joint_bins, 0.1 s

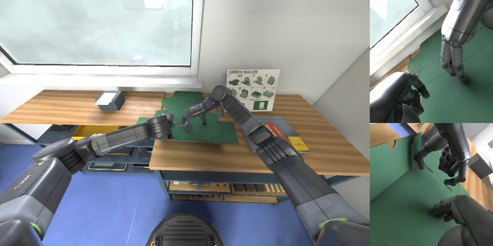R joints 65 16 -47 63 79 -79 -60, 583 -52 15, 7 2 -100, 1 100 2, 93, tips 13 -8 124, 21 100 125, 3 100 124, -13 101 122, -28 100 105. L joints 67 30 -75 109 21 -83 74, 536 74 28, 18 0 -98, -98 -1 -18, 36, tips 16 -12 113, 15 -82 114, 6 -43 74, -10 -40 66, -22 -39 59. Torso joints 232. Base. Head 0 42. Camera 123 1 519, 68 0 -73, 0 -100 0

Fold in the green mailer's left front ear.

128 128 128 128 128 128 128 239 128 128 128 128 128 128 128 128 128 128 128 128 128 128 128 130 129 130 122 131 133 124 98 128 128 128 128 128 128 128 128 128 128 128 128 128 128 128 128 128 128 128 128 128
